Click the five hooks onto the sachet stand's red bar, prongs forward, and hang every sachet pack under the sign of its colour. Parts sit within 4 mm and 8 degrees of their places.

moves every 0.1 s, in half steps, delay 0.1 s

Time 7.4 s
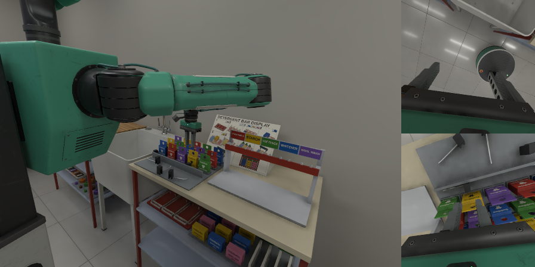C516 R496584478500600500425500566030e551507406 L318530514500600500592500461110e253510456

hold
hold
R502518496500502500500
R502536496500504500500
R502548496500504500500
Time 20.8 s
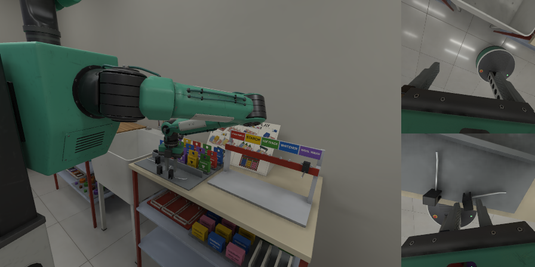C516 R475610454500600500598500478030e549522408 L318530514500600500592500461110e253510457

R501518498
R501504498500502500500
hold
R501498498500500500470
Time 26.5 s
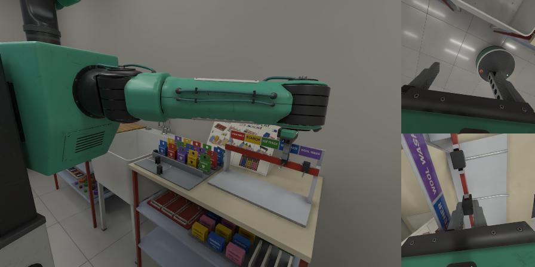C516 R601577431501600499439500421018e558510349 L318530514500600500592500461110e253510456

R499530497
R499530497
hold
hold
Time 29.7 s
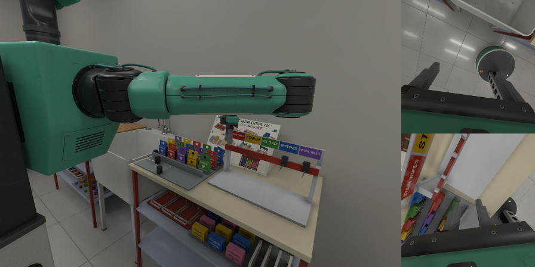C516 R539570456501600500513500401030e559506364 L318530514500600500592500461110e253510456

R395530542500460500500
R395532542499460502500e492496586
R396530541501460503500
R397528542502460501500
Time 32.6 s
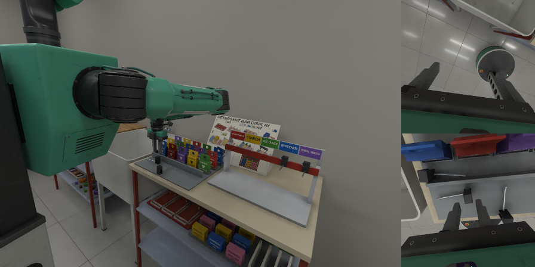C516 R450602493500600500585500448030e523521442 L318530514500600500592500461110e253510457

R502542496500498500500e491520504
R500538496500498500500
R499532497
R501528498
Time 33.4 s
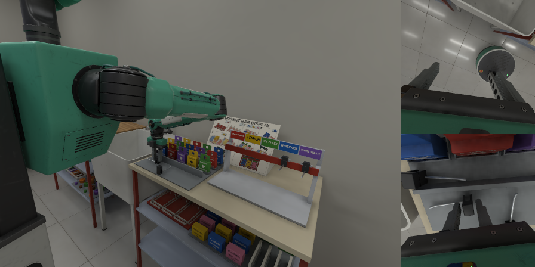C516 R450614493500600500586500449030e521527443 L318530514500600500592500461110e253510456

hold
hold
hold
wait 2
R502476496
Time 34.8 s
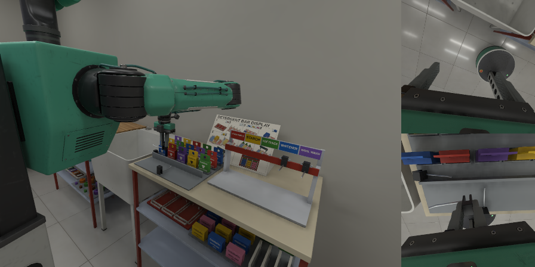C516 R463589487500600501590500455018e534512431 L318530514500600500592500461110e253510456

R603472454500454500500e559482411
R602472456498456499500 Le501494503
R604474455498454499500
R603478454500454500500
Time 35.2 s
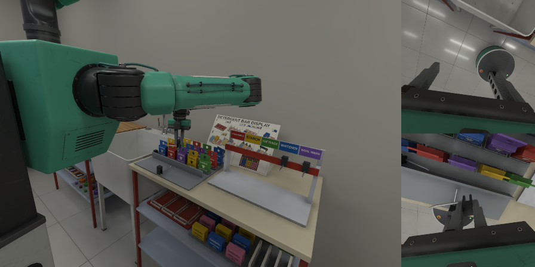C516 R484582479500600500599500487018e547507413 L318530515500600500592500461110e253509456

R603470457500454500500e534484407
R604472455500454500500
R602474456500454500500
R604474455501454498500
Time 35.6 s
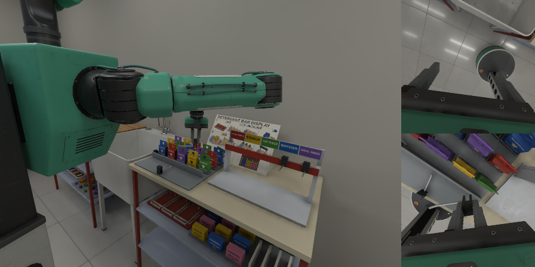C516 R506577470500600500598500520018e555505393 L318530514500600500592500461110e253511457

R602474456501454498500
R604474455500454500500e509496421
R604474455498454499500
R602474456498454499500
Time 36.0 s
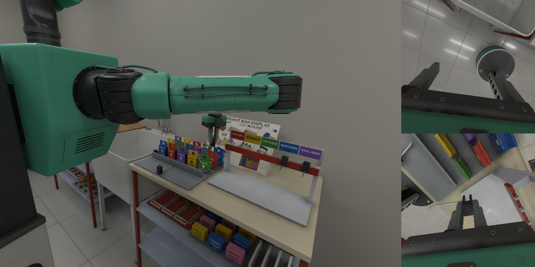C516 R524573462500600501588500547018e559506374 L318530514500600500592500461110e253510457

R603474458501456498500
R603478461501462498500
R607484463500468500500
R610494467500482500500
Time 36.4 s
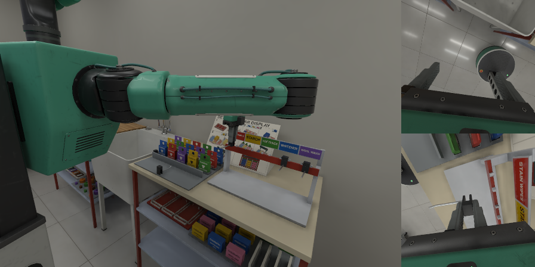C516 R549567453500600500567500574018e559506360 L318530514500600500592500461110e253510456

R610498471e498496483
R608502475e499496493
R604502477
R583504480
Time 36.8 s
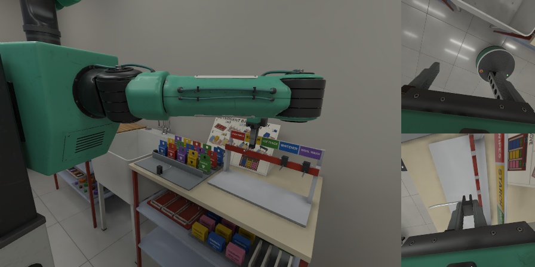C516 R572567447499600500561500579018e558507355 L318530514500600500592500461110e253510456

R557502485
R527498491
hold
R498496499
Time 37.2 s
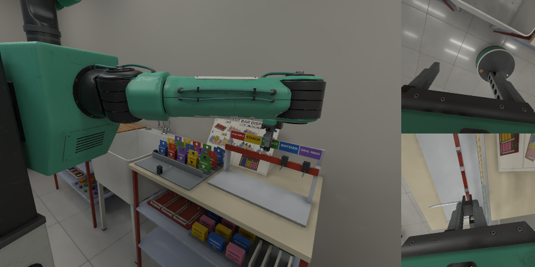C516 R585568443499600500561500579018e558507354 L318530514500600500592500461110e253510456

R498498499
hold
hold
hold
R496498498
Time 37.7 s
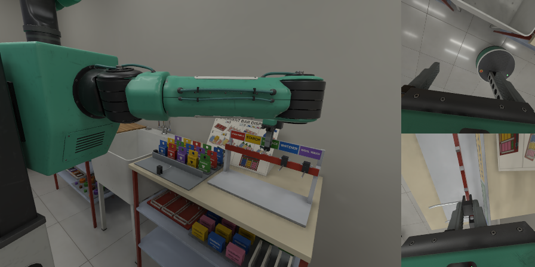C516 R585568444500600500561500579018e558507354 L318530514500600500592500461110e253510456

hold
hold
hold
R498510499498498499500
R498520499496498500500
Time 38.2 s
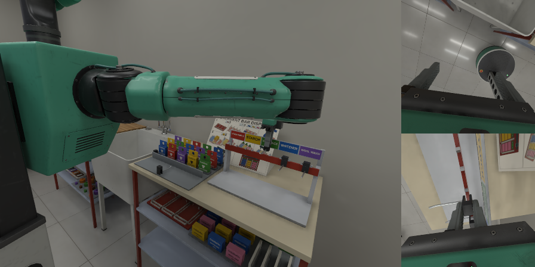C516 R585568444500600500561500579018e558507354 L318530514500600500592500461110e253510456

R498526499496500500500
R498524499
R498526499
R498530499
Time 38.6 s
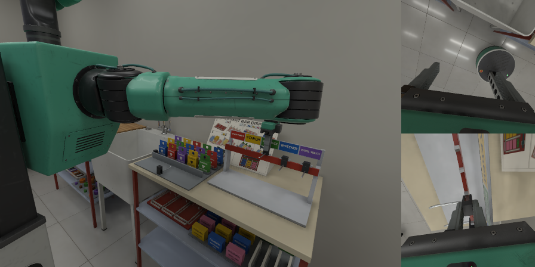C516 R585573444500600497561502579018e559508356 L318530514500600500592500461110e253510457

R498536499
R499536497
R499534497
R497532501
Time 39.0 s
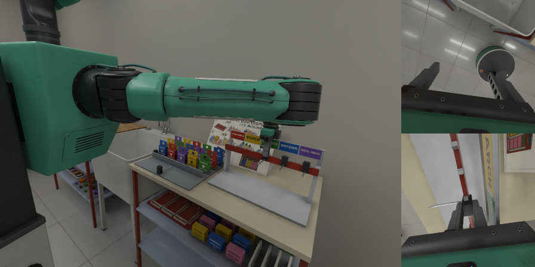C516 R585579443500600498561502579018e559510357 L318530514500600500592500461110e253510457

R497534501
hold
hold
hold
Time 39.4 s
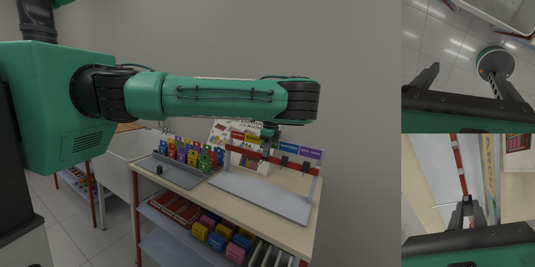C516 R585580443501600498561501579018e559510357 L317530514500600500592500461110e253510457

R498516499
R499500497
R499498497
R498496499
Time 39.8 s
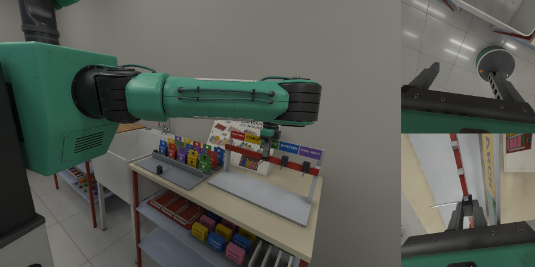C516 R585580443501600498561501579018e559510357 L318530514500600500592500461110e253510457

R498496499
hold
R498496499499498502512
hold
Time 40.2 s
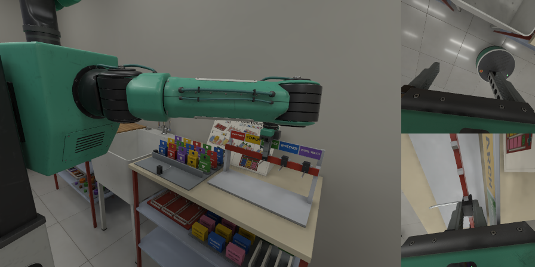C516 R585580443501600498561501579019e559510356 L318530514500600500592500461110e253510457

hold
hold
R499494497
R499474497
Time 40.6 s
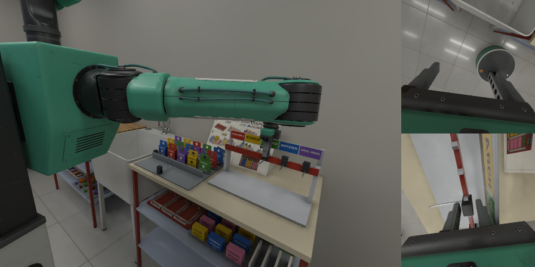C516 R585579443500600498561502580030e559510356 L318530514500600500592500461110e253510456

R496452500e499484502
R479446505500494500500
R460454513500488500500
R431472525501478498500
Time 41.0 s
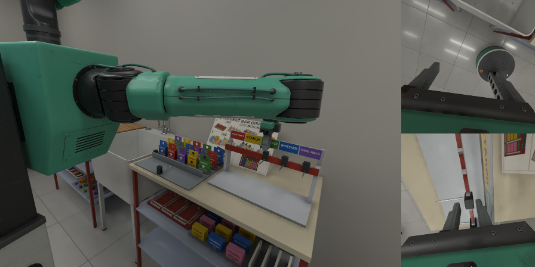C516 R582571444500600498558502581030e559508356 L318530514500600500592500461110e253510456

R407488535501470498500
R394496540500466500500
R390496542499466502500
R390496542499466502500e501486546
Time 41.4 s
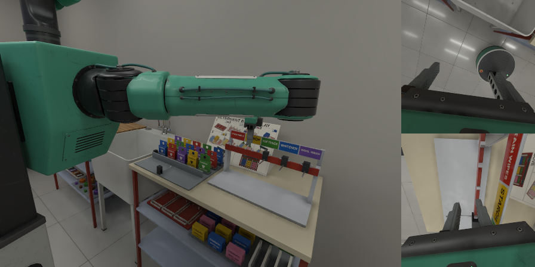C516 R566568451501600498543501590030e559507359 L318530514500600500592500461110e253510456

R391496541502466501500
R393496541502466501500
R390500542502464501500
R393506546500464500500
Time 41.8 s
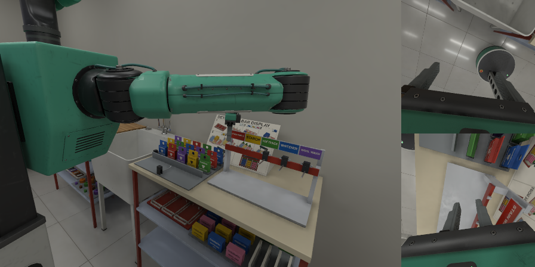C516 R541568461501600499516501599030e559505369 L318530514500600500592500461110e253510457

R396514550500464500500e489494587
R400520554501466503500e483494593
R402526555501466503500e480496591
R404530554502466501500
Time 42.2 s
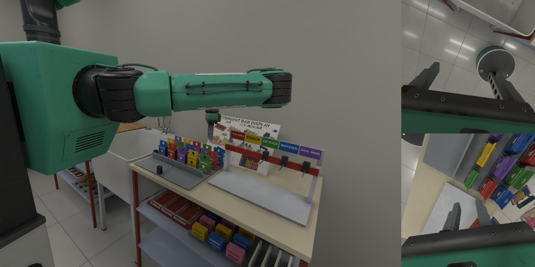C516 R519571472501600499491501600030e557504386 L318530514500600500592500461110e253510456

R404530554502466501500
R406530555500466500500
R404530554500464500500
R404530556502464501500
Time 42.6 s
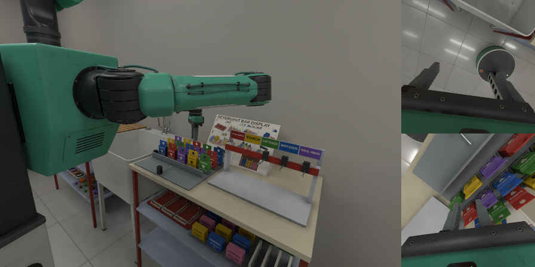C516 R499578484501600499466501594030e550505406 L318530514500600500592500461110e253510457

R404530554501466503500e449516591
R404530554501466503500e440514590 Le501494503
R406530555502466501500
R407532553502466501500
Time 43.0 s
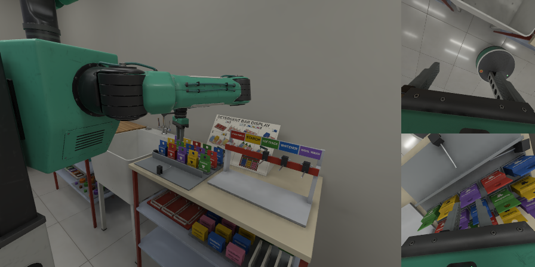C516 R479585496500600499443501583030e539508425 L318530514500600500592500461110e253509456

R406530555502468501500
R406538551502476501500
R407542549502488501500
R411546546
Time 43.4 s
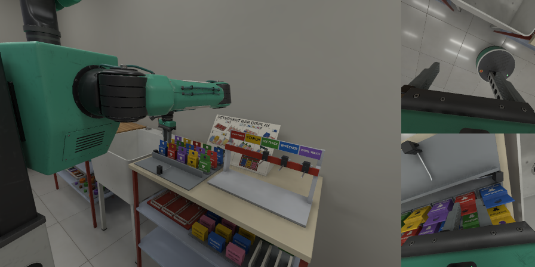C516 R459592508500600500428500570030e524514442 L318530515500600500592500461110e253510456

R414548544
R432538532
R453526521
R478512509
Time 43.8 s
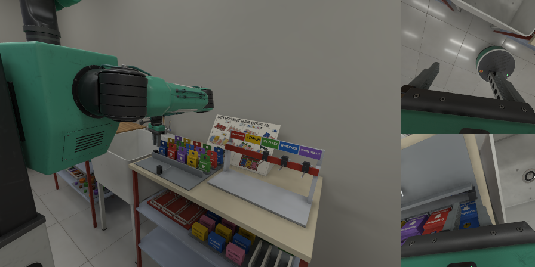C516 R443601516500600500428500569030e508521452 L317530515500600500592500461110e253510456

hold
hold
hold
hold
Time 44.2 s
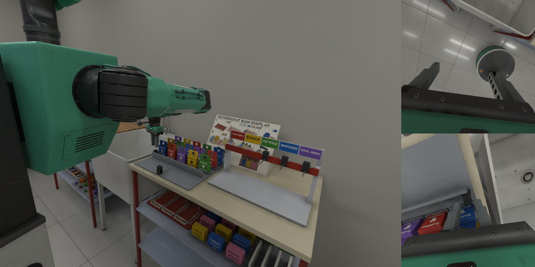C516 R441602517500600500428500569030e505522454 L318530514500600500592500461110e253510456

hold
R501496498
R504496497
hold
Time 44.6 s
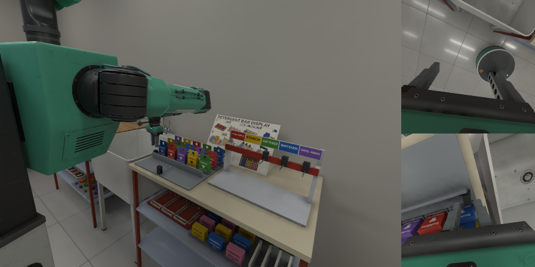C516 R441602517500600500428500569030e505522454 L318530514500600500592500461110e253510456

hold
hold
R503516499
R507534499500502500500
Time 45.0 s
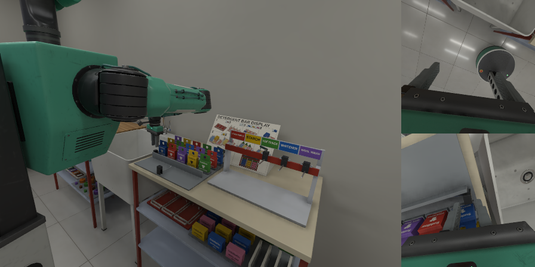C516 R441602517500600500428500569030e505522454 L318530514500600500592500461110e253510456

R505540498
R503536499
R501532498
R501528498
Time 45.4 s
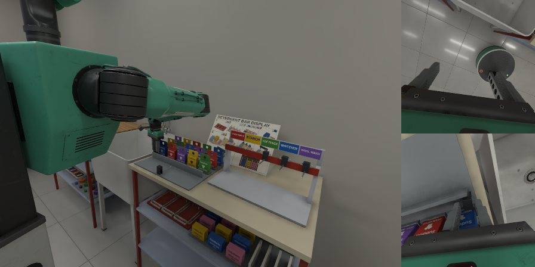C516 R442611517500600500429500570030e504527454 L318530515500600500592500461110e253510456

R501516498
hold
R502498496
R502498496500500500470
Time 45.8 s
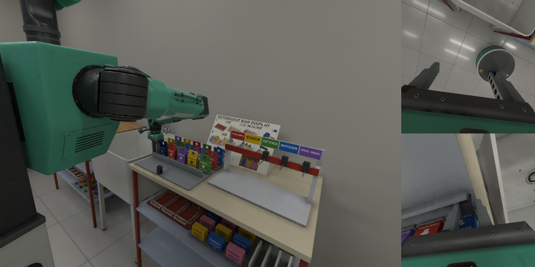C516 R442614518500600500429500570030e503529454 L318530514500600500592500461110e253510456

hold
hold
hold
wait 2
R500474496
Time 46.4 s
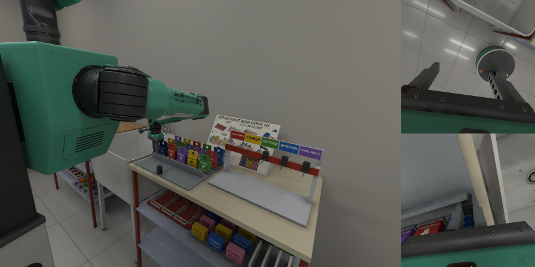C516 R442614518500600500429500570018e503529454 L318530514500600500592500461110e253510456

R502450496
R505424496e511456501
R509412491e517446498
R524404483500506500500
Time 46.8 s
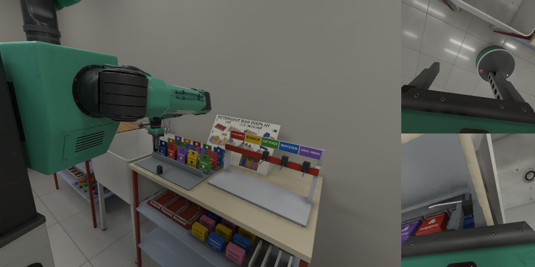C516 R442603517500600500429500570018e505524454 L318530515500600500592500461110e253510456

R544410471500514500500
R569432459500528500500
R588454447500540500500
R597470442499544502500
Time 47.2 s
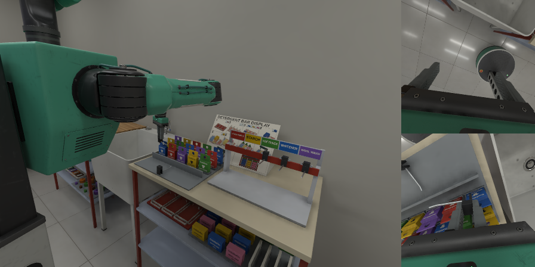C516 R453587511500600501439500580018e516513448 L318530515500600500592500461110e253510457

R598474441497544501500
R598476441498544499500
R597476442500544500500
R598474441500544500500e566480417
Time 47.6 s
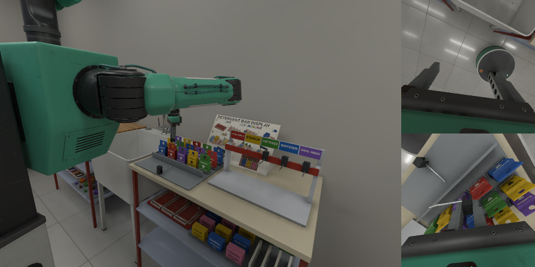C516 R473582499500600500468500595018e533509433 L318530514500600500592500461110e253510456

R598474441500544500500
R598474441498544499500
R600476441498544499500
R599474443500544500500
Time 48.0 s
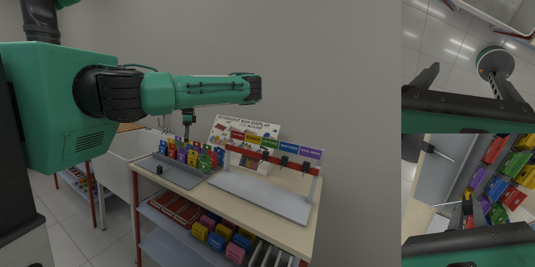C516 R494576488500600500499500600018e546506415 L318530514500600500592500461110e253510456

R598474441500544500500
R598474441500546500500e533488407
R596474441500544500500
R597474442500544500500
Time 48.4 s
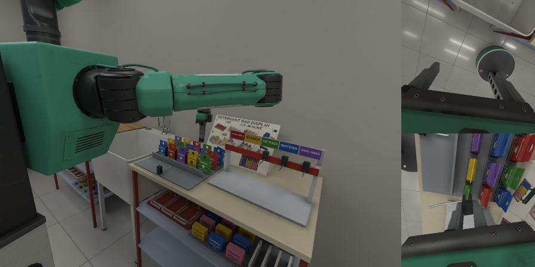C516 R514571476500600501531500595018e554504395 L318530514500600500592500461110e253510456

R599476443498542499500
R605480446498538499500
R606486451500530500500
R608492461500518500500e504500444
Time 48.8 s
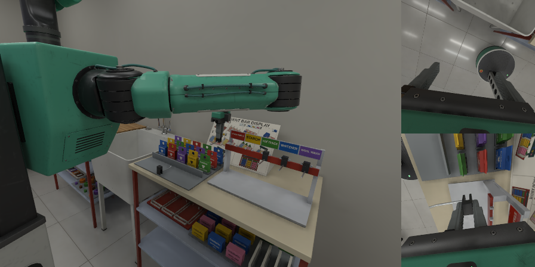C516 R535567465500600500557500582018e558504377 L318530514500600500592500461110e253510456

R608498470
R610502474
R605504476
R583502478
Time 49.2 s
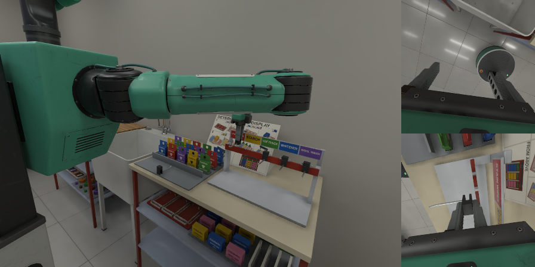C516 R558567459500600500561501579018e559505367 L318530514500600500592500461110e253510456

R557502485
R529500492
R508498497
hold
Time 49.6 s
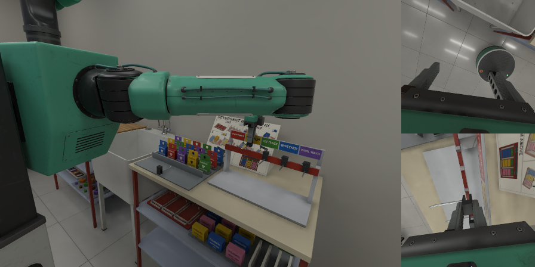C516 R569568456500600500561500579018e559507364 L318530514500600500592500461110e253510456

hold
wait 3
R498498499
hold
hold
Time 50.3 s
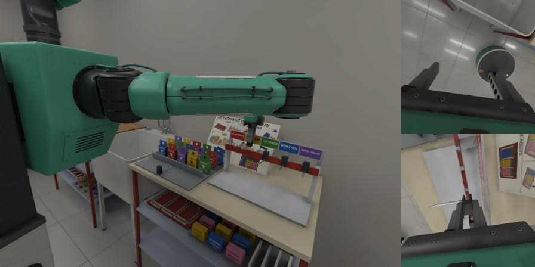C516 R569568456500600500561500579018e559506364 L318530514500600500592500461110e253510456

hold
R497508496
R498520495498498499500
R500526496
R499524497
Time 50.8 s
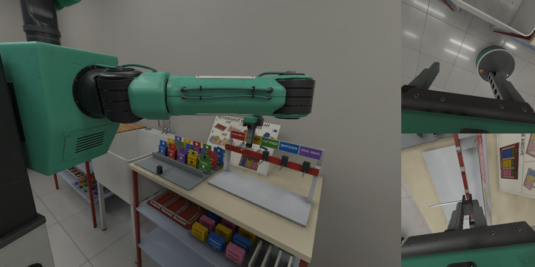C516 R568570456500600499561500579018e559507364 L318530514500600500592500461110e253510456

R498526499
R498530499
R499534497e500500509
R499534497
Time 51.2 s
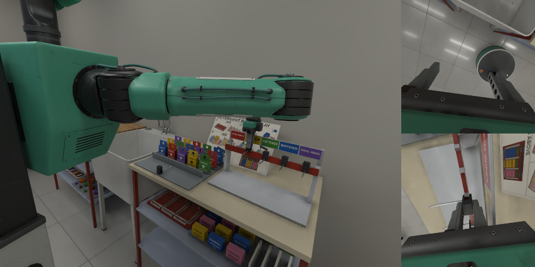C516 R569576456500600499560501580018e559509365 L318530514500600500592500461110e253510456

R499530497
R498532499
R499534497499500502500
R498534499
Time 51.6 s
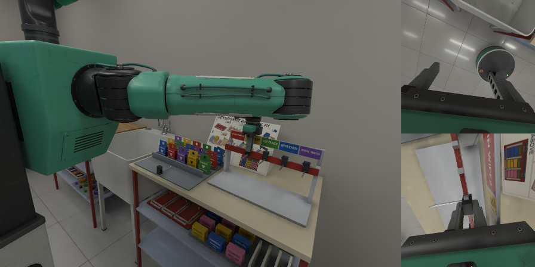C516 R569579456501600500561499580018e559508365 L317530514500600500592500461110e253510456

hold
hold
R497514496
R497500496
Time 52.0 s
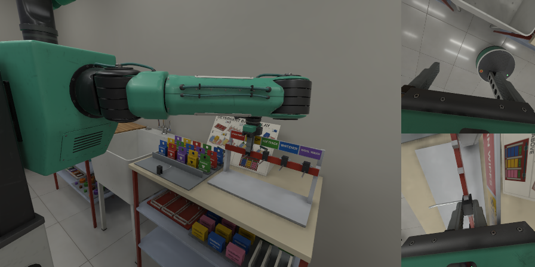C516 R569579456501600500561500579018e559509366 L317530514500600500592500461110e253509457

R497496496
hold
hold
hold
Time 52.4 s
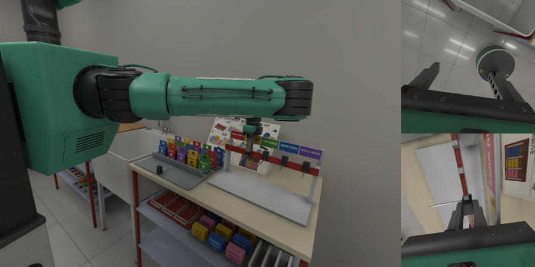C516 R569579456501600499561500580018e559509365 L318530515500600500592500461110e253510457

R498496499499500502512
hold
hold
R499498497500500500500
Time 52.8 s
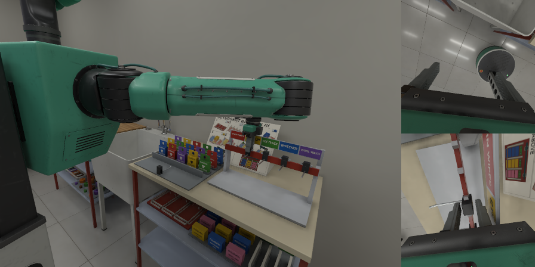C516 R569579456500600499561501579030e559509365 L318530514500600500592500461110e253510456

R499494497
R499474497
R496454498
R479446501
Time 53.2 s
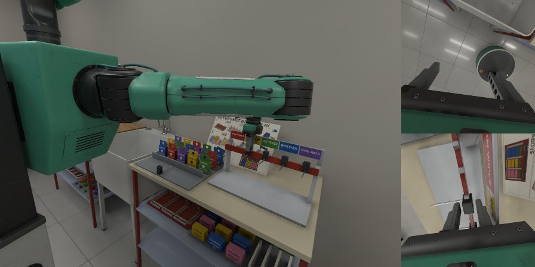C516 R569577456500600499561501579030e559508365 L318530514500600500592500461110e253510456

R459454506
R428472512
R401488517500498500500
R389496519e499488533
